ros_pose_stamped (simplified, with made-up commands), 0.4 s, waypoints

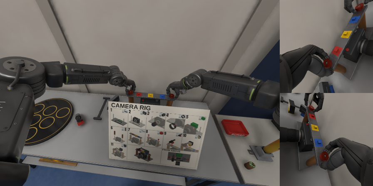R 626 -130 949, -2 -2 -100, 73 68 -3, 32, tips 12 17 104, 20 61 105, 5 61 105, -8 33 55, -18 33 50. L 625 122 949, -2 2 -100, -90 43 2, 31, tips 12 -17 105, 20 -61 106, 5 -62 106, -8 -34 56, -18 -33 50. Base. Camera 136 9 1429, 71 8 -70, 11 -99 0
right_pose: {position: {x: 0.6256, y: -0.1302, z: 0.9492}, orientation: {x: -0.398, y: -0.917, z: 0.013, w: 0.004}}
right_gripper: {position: 0.0316}
right_thumb: {thumb_x: 0.0123, thumb_y: 0.0172, thumb_z: 0.1043}
right_index: {index_x: 0.0199, index_y: 0.0614, index_z: 0.1052}
right_middle: {middle_x: 0.0052, middle_y: 0.0613, middle_z: 0.1051}
right_ring: {ring_x: -0.0080, ring_y: 0.0333, ring_z: 0.0549}
right_little: {little_x: -0.0182, little_y: 0.0326, little_z: 0.0495}
left_pose: {position: {x: 0.6251, y: 0.1219, z: 0.9488}, orientation: {x: 0.532, y: -0.846, z: -0.012, w: 0.003}}
left_gripper: {position: 0.0314}
left_thumb: {thumb_x: 0.0123, thumb_y: -0.0173, thumb_z: 0.1046}
left_index: {index_x: 0.0200, index_y: -0.0609, index_z: 0.1055}
left_middle: {middle_x: 0.0052, middle_y: -0.0617, middle_z: 0.1057}
left_ring: {ring_x: -0.0081, ring_y: -0.0340, ring_z: 0.0556}
left_little: {little_x: -0.0183, little_y: -0.0329, little_z: 0.0496}
base: {forward: 0.0000, left: 0.0000, turn_left: 0.000}

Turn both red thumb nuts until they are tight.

right_pose: {position: {x: 0.6260, y: -0.1295, z: 0.9504}, orientation: {x: -0.084, y: -0.996, z: 0.001, w: 0.002}}
right_gripper: {position: 0.0219}
right_thumb: {thumb_x: 0.0123, thumb_y: 0.0247, thumb_z: 0.1043}
right_index: {index_x: 0.0199, index_y: 0.0597, index_z: 0.1052}
right_middle: {middle_x: 0.0052, middle_y: 0.0570, middle_z: 0.1053}
right_ring: {ring_x: -0.0080, ring_y: 0.0333, ring_z: 0.0542}
right_little: {little_x: -0.0179, little_y: 0.0327, little_z: 0.0491}
left_pose: {position: {x: 0.6282, y: 0.1192, z: 0.9512}, orientation: {x: 0.775, y: -0.632, z: -0.001, w: -0.003}}
left_gripper: {position: 0.0215}
left_thumb: {thumb_x: 0.0124, thumb_y: -0.0259, thumb_z: 0.1046}
left_index: {index_x: 0.0200, index_y: -0.0576, index_z: 0.1055}
left_middle: {middle_x: 0.0052, middle_y: -0.0607, middle_z: 0.1057}
left_ring: {ring_x: -0.0081, ring_y: -0.0340, ring_z: 0.0558}
left_little: {little_x: -0.0179, little_y: -0.0324, little_z: 0.0487}
base: {forward: -0.0001, left: 0.0000, turn_left: -0.001}
